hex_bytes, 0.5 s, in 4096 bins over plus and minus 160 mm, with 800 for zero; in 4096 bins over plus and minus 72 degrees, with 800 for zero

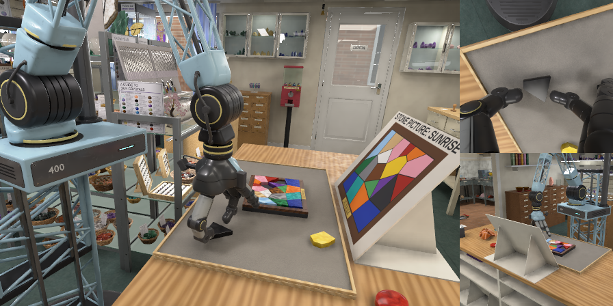R -13 354 559, 2 100 4, 53 -5 85, 48, tips 0 -36 158, 30 122 160, 0 35 160, -30 125 157. Camera 383, 1 30 95, 100 -4 0

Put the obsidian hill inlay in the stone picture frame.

8017F784A800800800BA380082E8018008008008007CB801800800800
